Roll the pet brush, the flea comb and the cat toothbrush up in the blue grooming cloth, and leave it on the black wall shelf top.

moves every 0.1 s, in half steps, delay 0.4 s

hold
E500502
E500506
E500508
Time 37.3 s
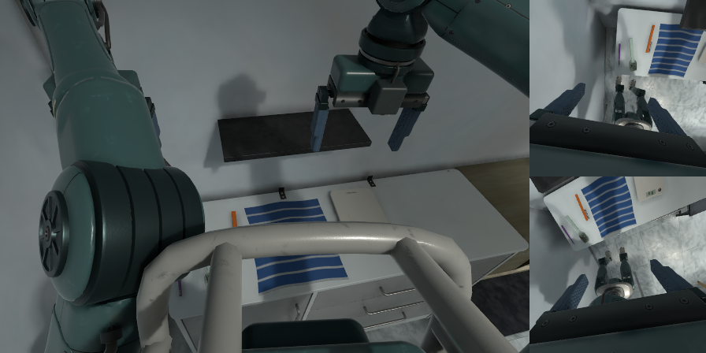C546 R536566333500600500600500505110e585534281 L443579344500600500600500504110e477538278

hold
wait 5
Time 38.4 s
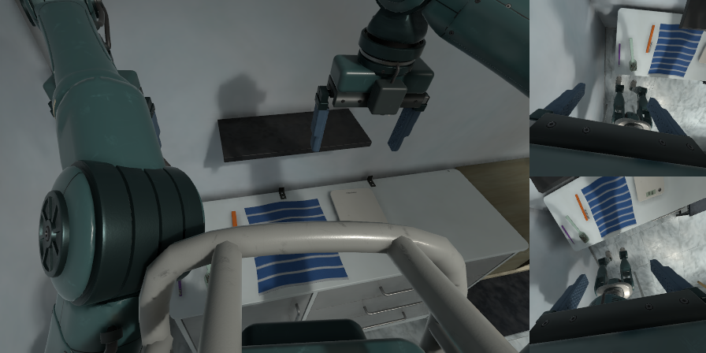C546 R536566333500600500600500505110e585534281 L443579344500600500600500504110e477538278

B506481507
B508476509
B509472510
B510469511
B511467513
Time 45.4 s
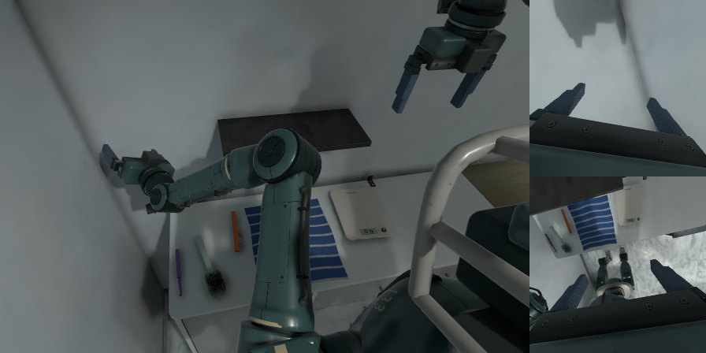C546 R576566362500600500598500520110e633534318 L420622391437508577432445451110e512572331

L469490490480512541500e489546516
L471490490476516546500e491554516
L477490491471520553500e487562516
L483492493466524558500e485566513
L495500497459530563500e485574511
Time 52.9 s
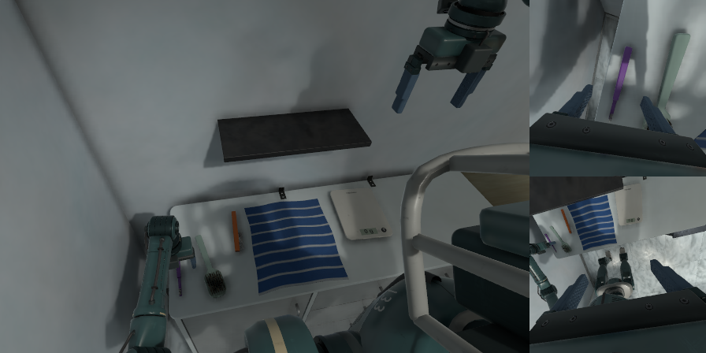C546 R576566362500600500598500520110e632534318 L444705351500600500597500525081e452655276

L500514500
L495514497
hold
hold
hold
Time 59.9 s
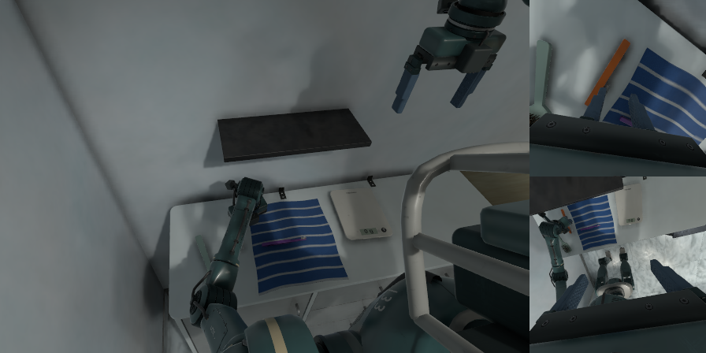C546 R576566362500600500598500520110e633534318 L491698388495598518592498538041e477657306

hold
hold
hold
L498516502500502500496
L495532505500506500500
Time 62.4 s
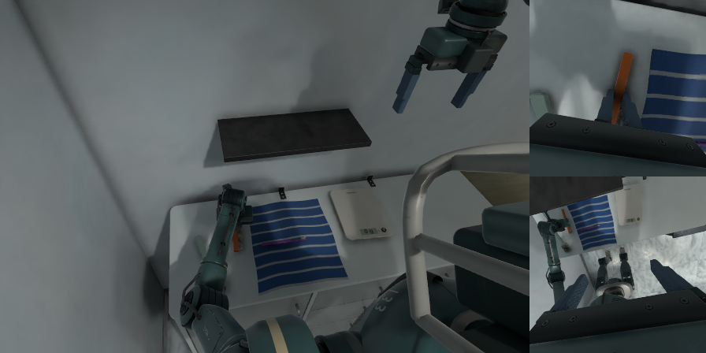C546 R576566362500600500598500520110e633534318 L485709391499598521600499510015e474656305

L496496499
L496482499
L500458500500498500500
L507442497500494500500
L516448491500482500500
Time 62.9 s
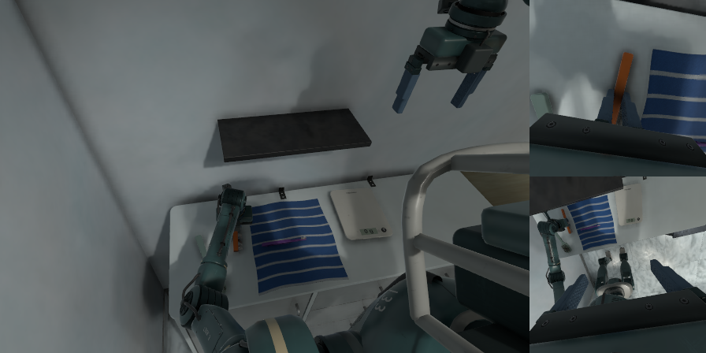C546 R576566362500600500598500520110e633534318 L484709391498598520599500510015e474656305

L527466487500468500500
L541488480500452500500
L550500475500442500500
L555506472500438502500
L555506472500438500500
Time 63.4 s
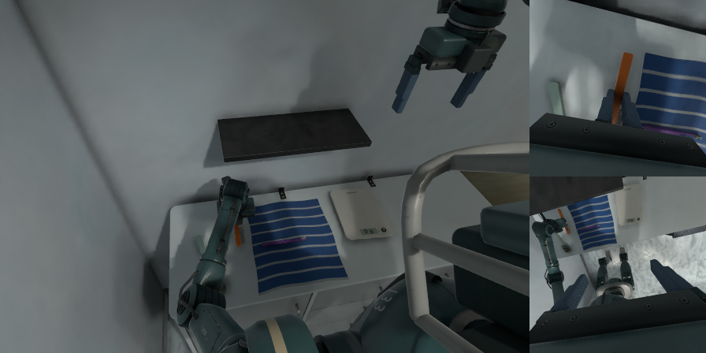C546 R576566362500600500598500520110e633534318 L486698390496598520598500519015e473656305

L555506472500438500500
L555506470500438500500e549516500
L555506470500438500500
L555506470500438500500
L555506472500438500500
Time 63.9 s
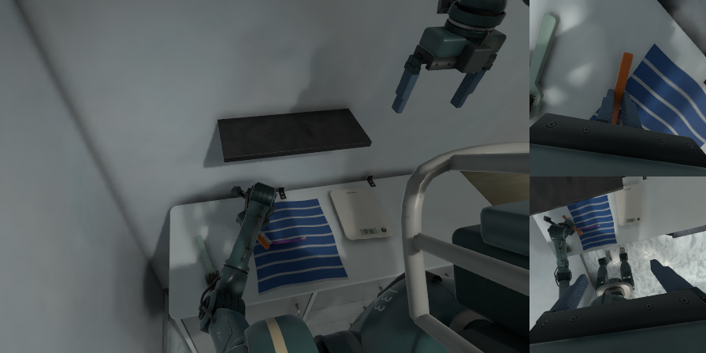C546 R576566362500600500598500520110e633534318 L500699383487598516575500567015e484661304

L557508471500438500500
L557506471500438500500
L553506472500442502500
L544506476500452502500
L532504484502464500500
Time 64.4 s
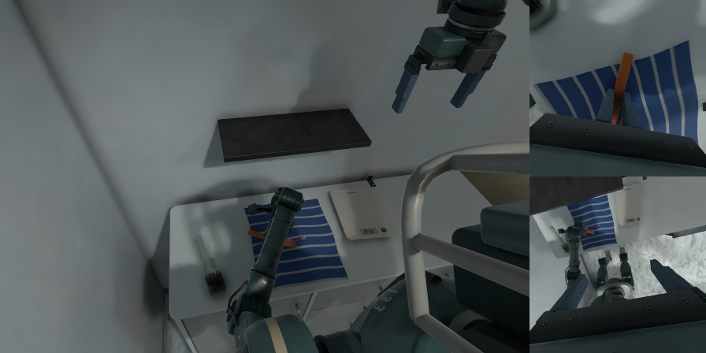C546 R576566362500600500598500520110e632534318 L516700374480598504521500598015e502666303

L518502491502480500500
L507500497
hold
L500500500
hold
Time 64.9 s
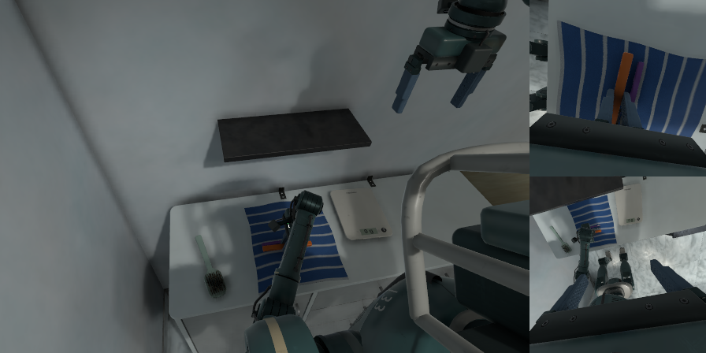C546 R576566362500600500598500520110e633534318 L526702369480598496483500599015e512666302

hold
L495518497
L491534496
L491536496
L496528497
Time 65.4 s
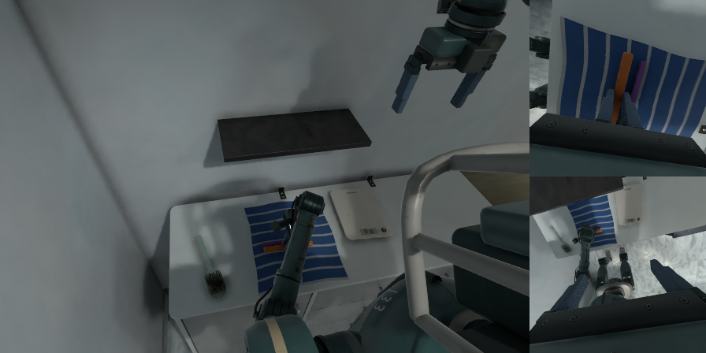C546 R576566362500600500598500520110e633534318 L526702369479598496482500598015e513667302

L500516498
L500506500
hold
L500500500500498500510
hold
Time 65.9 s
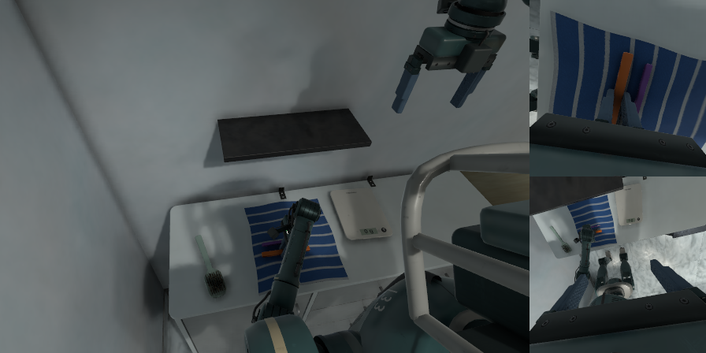C546 R576566362500600500598500520110e633534318 L525709368479598496482500598015e512668299

hold
hold
hold
hold
Le480498508
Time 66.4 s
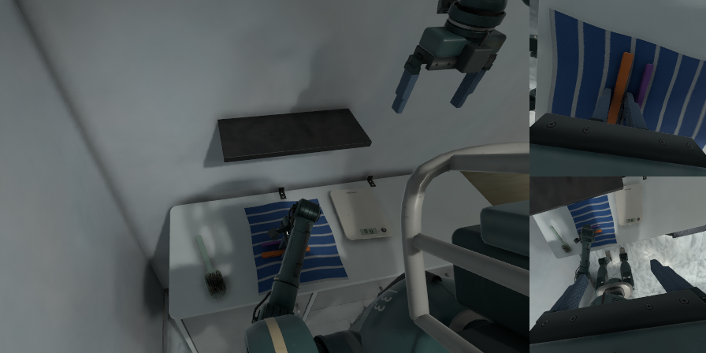C546 R576566362500600500598500520110e633534318 L525709368480598496481500598025e513668299

Le456492516
Le445488522
Le442484523
Le444480525
Le448476526
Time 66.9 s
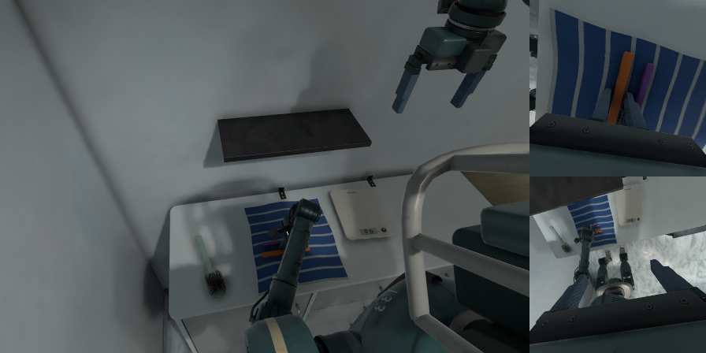C546 R576566362500600500598500520110e633534318 L525709368479598496481500598025e508667301

Le452472527
Le453468529
Le455462530
Le459460531
Le463456531
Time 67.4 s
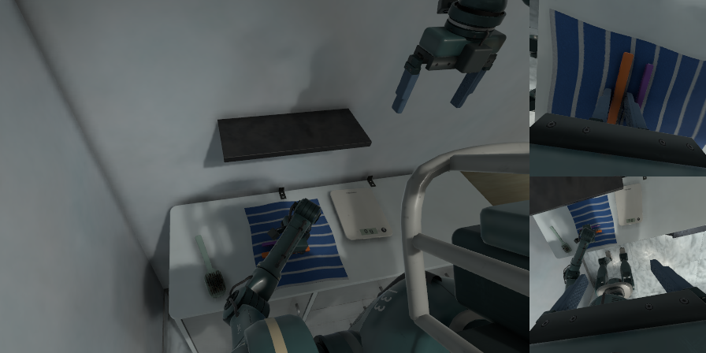C546 R576566362500600500598500520110e633534318 L525709368479598496481500598025e494662308

Le467454530
L498494500e475462524
L498482500e483472515
L498462500498502498500e485478511
L494444501498504498520
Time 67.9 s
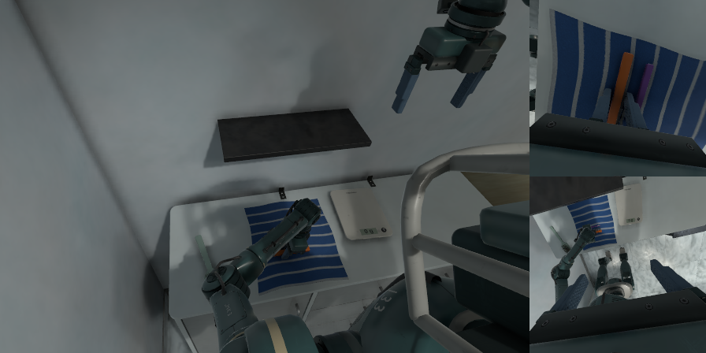C546 R576566362500600500598500520110e632534318 L525709368479598496481500598025e485653314

L478448498498514498500
L455462493497530495500
L431482490495544493500
L415494489496554491500
L407502485496560491500
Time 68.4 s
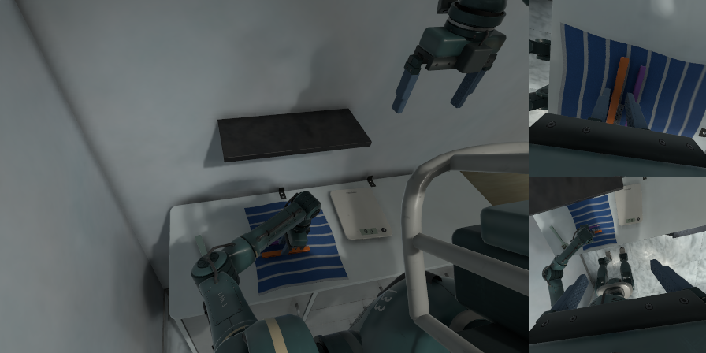C546 R576566362500600500598500520110e633534318 L523699368480598497486500599036e478644318

L405504483494562491500e418470451
L404504483494562491500
L405502485494560491500
L407504483494560491500
L405504483496562491500
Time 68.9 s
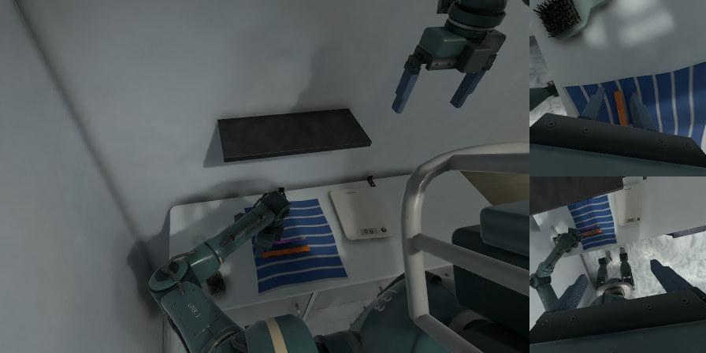C546 R576566362500600500598500520110e633534318 L501697364487599501535503594045e457639308

L409502484496560491500
L415502485495556493500
L435502489495542493500
L461502492497526495500
L482500496498514498500
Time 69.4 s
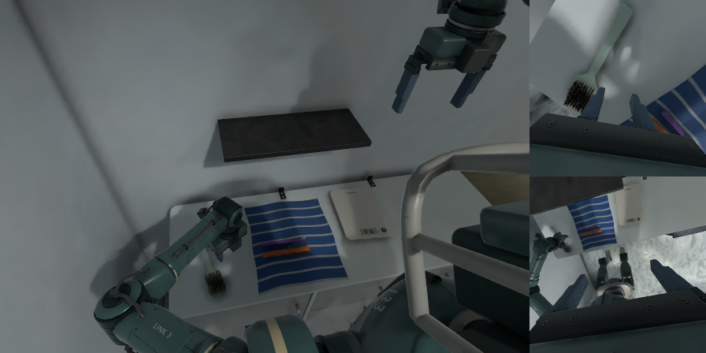C546 R576566362500600500598500520110e633534318 L478698360496600502576502565045e444633296

hold
hold
L500500500
L500500500500500502496
L500510500
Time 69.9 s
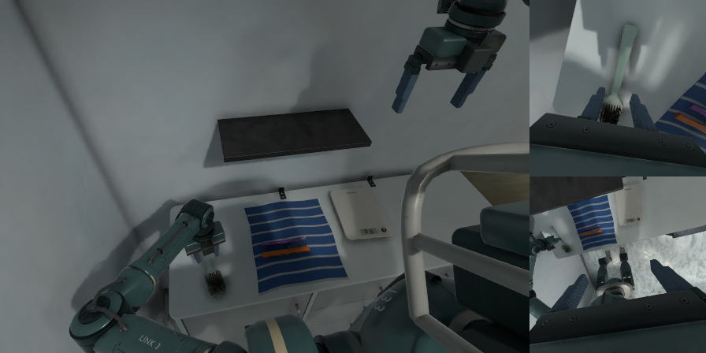C546 R576566362500600500598500520110e633534318 L466698358501600500591499541045e439629289

L500524498
L499542494
L500554492e504512499
L499548494
L500534500
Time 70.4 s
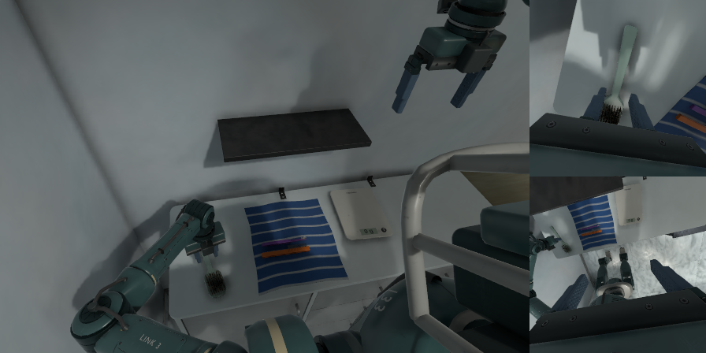C546 R576566362500600500598500520110e633534318 L466700358500600499591500542041e439630289

L500518500
hold
L500506498500500500500
hold
R500500502500500500460 L500506498500500500460
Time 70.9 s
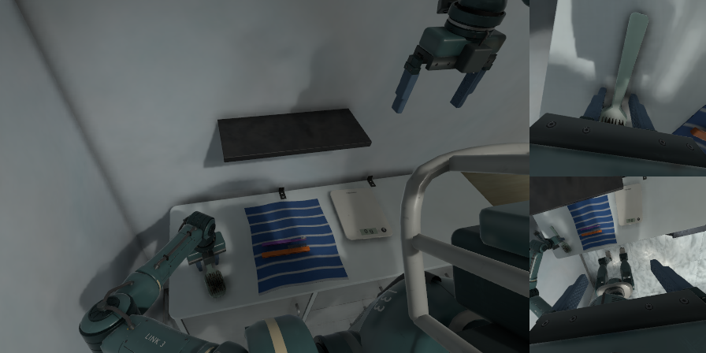C546 R576566362500600500598500520110e632534318 L466710357500600500591500542041e441633290

R502512500500504500460 L500504498
R504528501500510500460e522512513 L498500498
R510554500500518500460e541526529
R516582499498528500460e556538538 L498498500
R521602498500536500460e559548540
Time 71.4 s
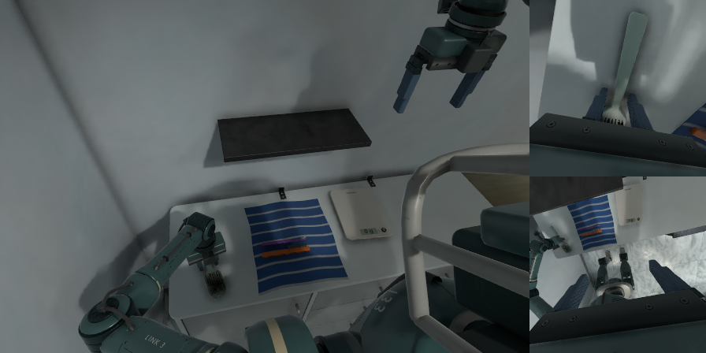C546 R576566362500600500598500520101e632534318 L466710357501600501591499541033e441633289

R521608498500538500460e553546531
R521608498500538500467e545540521 L500492500
R521608498500538500500e540542522 L500480500
R523610496500540500500 L502462502500498500500
R523610498500540500500 L507444504500496500500
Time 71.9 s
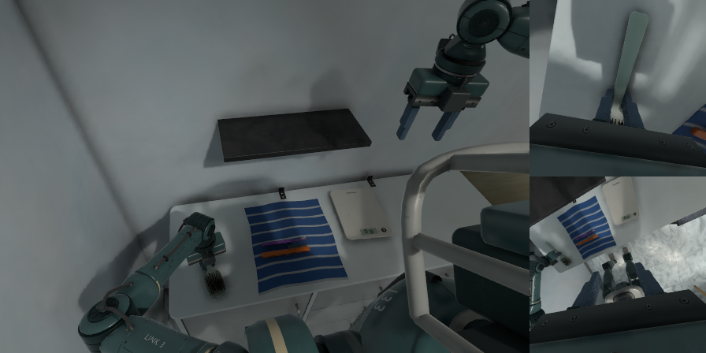C546 R580589361500600500600500493052e646544326 L466710357500600500591500542019e440632289

R523610498500538500500 L527446507500486500500
R521610496500538500500 L553462513498474500500
R523610498500538500500e523550527 L580484520498460500500
R523610498500540500500e526564534 L599496526500450500500
R523610498500540500500e528572532 L609504528500446500500
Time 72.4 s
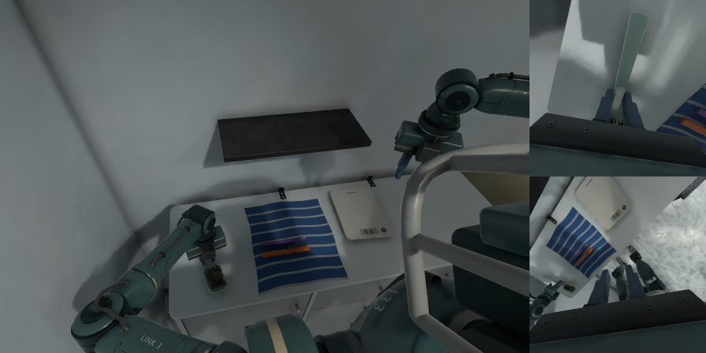C546 R585615361501600500592500462028e653552330 L467701357500600501590500544019e439630289

R523608498500538500500e525578529 L611504528500444500500
R523610496500538500500e524580525 L611506528502444500500
R523610498500538500500e520578520 L609504528502444500500
R523610498502540500500e515574515 L609504526500444500500
R523610496502540500500e514574511 L609504528500444500500
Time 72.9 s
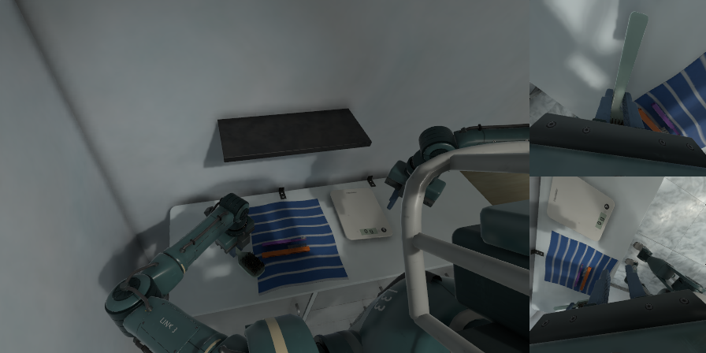C546 R592647360500600500571499429028e661571339 L493698364500600499561500579019e450636303

R523610496500538500500e515580507 L609504528502444500500
R523608498500538500500e509574506 L609504528502444498500
R521600498500536500500e508568502 L597504524500450498500
R519586498502530498500 L580502520500458500500
R513558498502520498500e505542497 L550502514502474500500
